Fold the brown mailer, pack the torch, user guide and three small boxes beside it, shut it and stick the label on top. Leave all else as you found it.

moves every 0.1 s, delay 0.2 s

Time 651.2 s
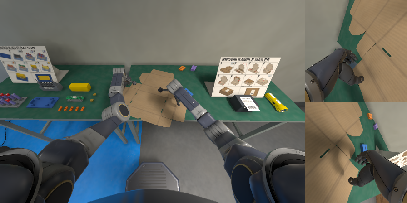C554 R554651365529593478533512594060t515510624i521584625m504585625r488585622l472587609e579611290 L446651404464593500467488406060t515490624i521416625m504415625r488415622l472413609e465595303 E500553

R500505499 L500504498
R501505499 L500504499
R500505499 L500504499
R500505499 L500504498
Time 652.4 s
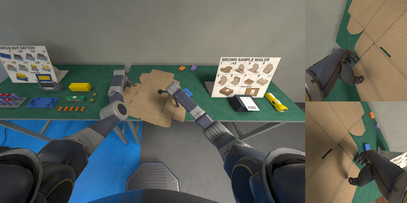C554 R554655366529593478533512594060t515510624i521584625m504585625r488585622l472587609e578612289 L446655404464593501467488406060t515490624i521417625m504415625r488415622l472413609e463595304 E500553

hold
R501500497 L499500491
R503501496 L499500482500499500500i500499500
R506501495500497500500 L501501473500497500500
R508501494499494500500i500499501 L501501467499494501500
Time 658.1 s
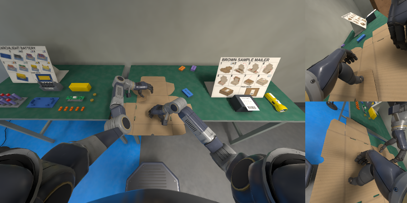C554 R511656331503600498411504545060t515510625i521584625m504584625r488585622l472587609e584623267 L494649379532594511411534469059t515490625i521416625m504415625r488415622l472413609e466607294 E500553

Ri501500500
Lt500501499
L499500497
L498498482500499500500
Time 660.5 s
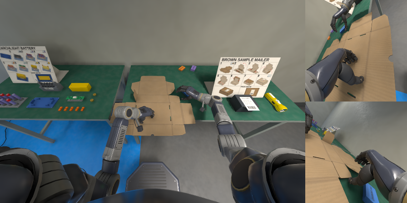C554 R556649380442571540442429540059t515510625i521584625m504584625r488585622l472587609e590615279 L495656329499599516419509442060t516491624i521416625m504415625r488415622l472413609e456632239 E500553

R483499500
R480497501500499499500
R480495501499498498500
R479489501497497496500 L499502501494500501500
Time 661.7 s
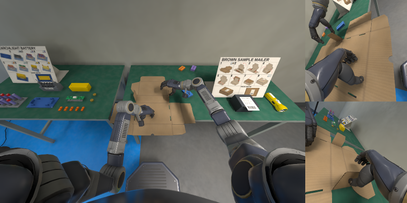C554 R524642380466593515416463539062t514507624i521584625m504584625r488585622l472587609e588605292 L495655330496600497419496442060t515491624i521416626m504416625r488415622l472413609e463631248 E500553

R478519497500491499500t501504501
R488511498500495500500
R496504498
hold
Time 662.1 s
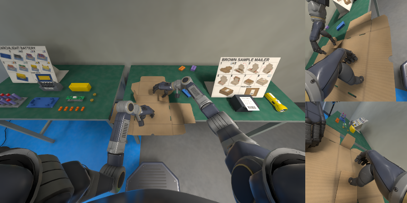C554 R514649379468594510410466528059t515510625i521584625m504584625r488585622l472587609e580603298 L495655330497600497419496442060t515491624i521416626m504416625r488415622l472413609e463631248 E500553

hold
R502497480500501499500t501500500e517508485
R504493460499503497500t500499500e530517468 Li500500499
R512491452500506499500e531523455
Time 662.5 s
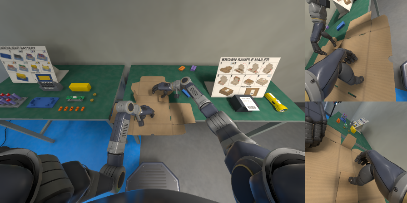C554 R515648373469595510410468529058t515511625i521584625m504584625r488585622l472587609e583605295 L495655330497600497419496442060t515491624i521416626m504416625r488415622l472413609e464631248 E500553

R527488453501511503500t500498500e527528441
R535487455502514506500e516532430
R531489455503514507500e498532427
R523491456504512507500e480530429 Li500500501m500500501
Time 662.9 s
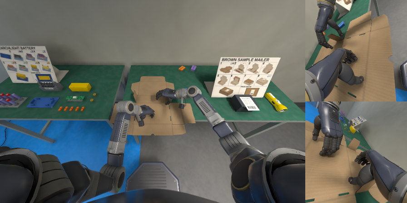C554 R525644357468593517417463541059t515510625i521584625m504584625r488585622l472587609e594617270 L495656330496600498419496442060t515491624i521416625m504415625r488415622l472413609e463631248 E500553

R513494466503508505500 L498500500500501501500
R504498478502504503500 L498498501499502501500
R500501484501502502500 L498496502499502501500
R499502484501501502500 L499494503500502500500
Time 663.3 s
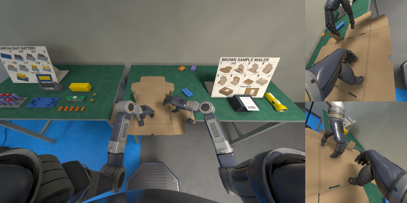C554 R532641343463589526426454549059t515510625i521584625m504584625r488585622l472587609e585627246 L494655330496600497418495443061t515491624i521415626m504415626r488415622l472413609e464631249 E500553

R499501483501501502500e459510482 L499493502500502500500
R499502481501502502500e433510486 L499494501500502500500
R499498485502502501500e416504498 L499494501500502500500
R498495487502502501500e418494508 L498494502500502500500
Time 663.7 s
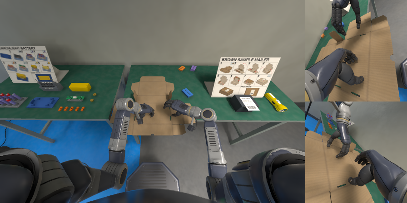C554 R531642336460587529429451551059t515510625i521584625m504584625r488585622l472587609e563632237 L494653331495600497417494445061t515491624i521415626m504415626r488415622l472413609e465630252 E500553

R497499478502502503500e423484506 L497496505500504500500e509497509
R497502468502503504500e429477498 L498498508500507500500
R497503462503504504500e442474491 L498499510501509500500
R497503458503505505500e452472488 L496499511501509500500
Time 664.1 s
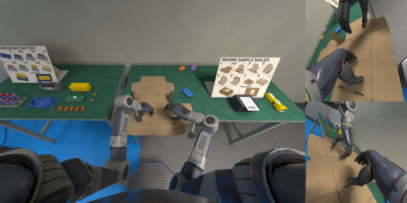C554 R531640327458583535434445551059t515510625i521584625m504584625r488585622l472587609e528626239 L494652334495600497413494451061t515491624i521415626m504415626r488415622l472413609e469629255 E500553

R495506450504506507500e453467487 L496499514500511500500
R493513445506507508500 L495500517500513500500
R492531457507506508500 L495504515500512500500
R491547475507504507500e500498488 L497509511500509500500
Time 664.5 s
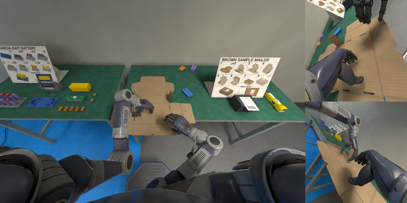C554 R529643308454575546446434553059t515510625i521584625m504584625r488585622l472587609e507611233 L491652340495600498406495466061t515491624i521415626m504415626r488415622l472413609e471626265 E500553

R494543499505502505500e515512488 L499513506500505500500
R497527518502501503500e517514496 L500515501
R499503522499501500500 L501510499
R499483519496501497500 L499509499500500501500
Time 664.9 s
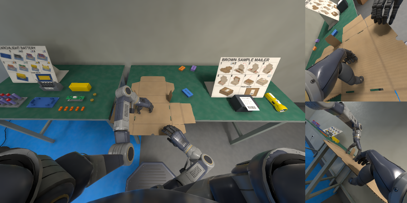C554 R526659306450567554454426549059t515510625i521584625m504584625r488585622l472587609e510613230 L491656344496600499403495475059t515491624i521417625m504417625r488415622l472413609e471624269 E500553

R498471515494501494500
R497467512492501492500 Lm500497500
R496469516487501489500t497504500e494495495 L499508498i500497500
R496474522484503487500t497506500e499499499 Lm500497500
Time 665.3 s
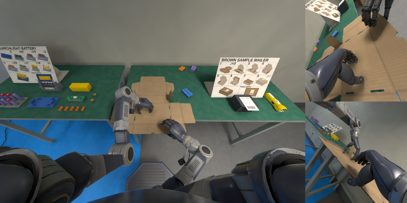C554 R526650313456576549449434556065t517504624i521584625m504584625r488585622l472587609e509611229 L491656345497600500403497475059t515491624i521417625m504417625r488415622l472413609e471624270 E500553

R497479529484507487500t497508500e502503505
R498484534486510489500t497509500e503505513
R500491536487511490500t497509500e502506522 Li499497500m499498501
R501498537487511491500t497510500e499503529
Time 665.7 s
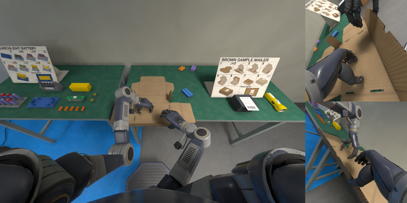C554 R525641324475592531445460573064t516505624i521584625m504584625r488585622l472587609e509612231 L491656345497600500403497475060t515491624i521416625m504416625r488415622l472413609e471624270 E500553

R501505536488509492500t497511499e497500533 Li500497501m500498501
R500510531490507493500t497511499
R500507519t497511499
Lm500498501
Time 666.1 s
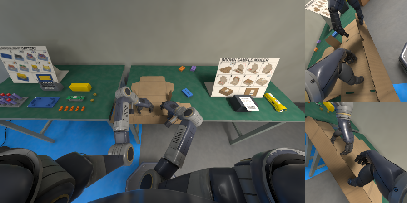C554 R525644338491598515453482586061t516507624i521584625m504584625r488585622l472587609e508613245 L491656345497600500403497475060t515491624i521416625m504415625r488415622l472413609e471624269 E500553

Rt497509500
hold
R499499497501500501500t497508500
R495492483508505504500e482483472
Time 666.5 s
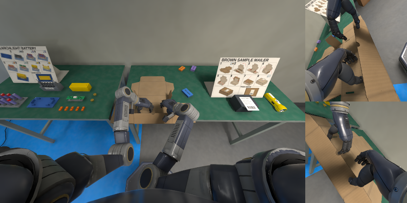C554 R525644340492598515453483587059t515510624i521584625m504584625r488585622l472587609e508612246 L491656345497600500403497475060t515491624i521416626m504415625r488415622l472413609e471624270 E500553

R493486465514510507500t498506500e473469443
R505494454514508506500t500504500e489477437
R524504456512504504500t501501500e501488458
R541507471508500503500t501499500e510508489
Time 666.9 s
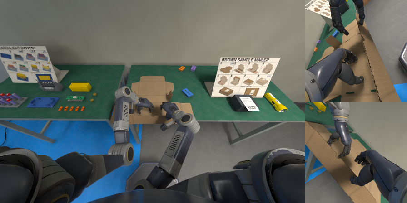C554 R525640328486594531464466587053t512516624i521584625m504584625r488585622l472587609e503604227 L491656345497600500403497475061t515491624i521416626m504415625r488415622l472413609e472624269 E500553

R550507486504498501500t502496500e522528512
R549505502503497500500t502494500e532538523
R540503514502497501500e538538524 Li500497500
R521497526499496500500e544535520 Lm499499501
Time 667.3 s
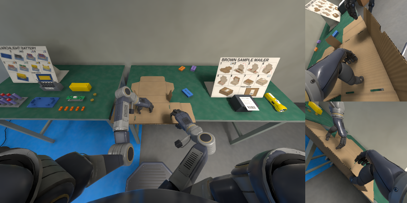C554 R544642322483590540465457583056t514513624i521584625m504584625r488585622l472587609e510613229 L491656345497600500403497475060t515491624i521416626m504415625r488415622l472413609e471624269 E500553

R501491535496494498500e549532515
R487491531495494497500
R482493523495495497500
R479493519495495497500e560518502 Li500496500m500498501
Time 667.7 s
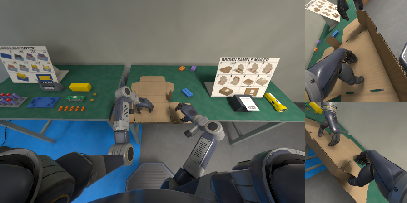C554 R546640334482592534457462582061t515508624i521584625m504584625r488585622l472587609e530626236 L491656345497600500403497475060t515491624i521417625m504416625r488415622l472413609e471624269 E500553

R477495513495495497500e578515502
R475499506495495498500e586506506 Li500496500
R474500503495495498500e580497516
R473500501494495497500t501502501e561491526 Li500495500
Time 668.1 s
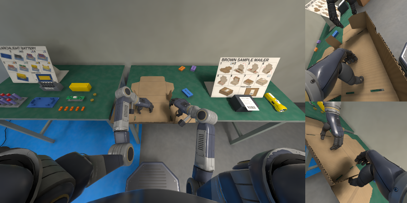C554 R537639339485596524449471581061t514508624i521584625m504584625r488585622l472587609e563632239 L491656345497600500403497475060t515491624i521417625m504416625r488415622l472413609e471624269 E500553

R468503495493496496500t502502501e533492527 Lm500497501
R466506487492498495500t502503501e512496522
R470509481492499495500t502503500 Li500494500
R478510481494499496500t502502500
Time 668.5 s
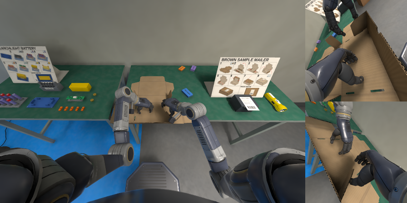C554 R524641336491599513443484580060t514509625i521584625m504584625r488585622l472587609e580629250 L491656344497600500403497475060t515491624i521417625m504416625r488415622l472413609e471624269 E500553

R488507488496500498500
hold
Rt502499500
hold
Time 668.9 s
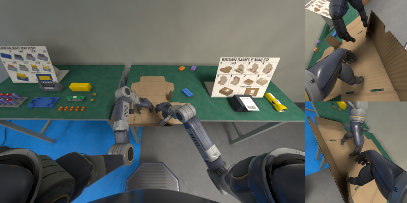C554 R518643331495600507442491581058t515511625i521584625m504584625r488585622l472587609e578629252 L491656344497600500403497475060t515491624i521416625m504415625r488415622l472413609e471624269 E500553

hold
Rt501498499 Lm499498501
hold
Rt500498499
hold
